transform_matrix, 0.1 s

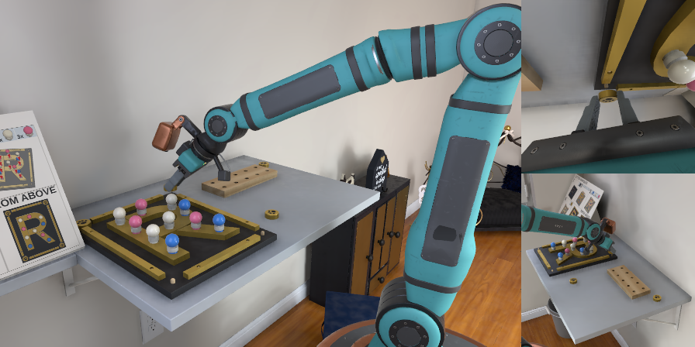R 647 117 54, 65 15 -75, -23 97 0, 32. Camera -68 849 437, 50 -80 -33, -85 -53 1
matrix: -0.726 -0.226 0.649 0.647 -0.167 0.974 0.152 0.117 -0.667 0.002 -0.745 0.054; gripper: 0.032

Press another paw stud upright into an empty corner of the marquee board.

matrix: -0.729 -0.218 0.650 0.647 -0.161 0.976 0.147 0.118 -0.666 0.002 -0.746 0.045; gripper: 0.022
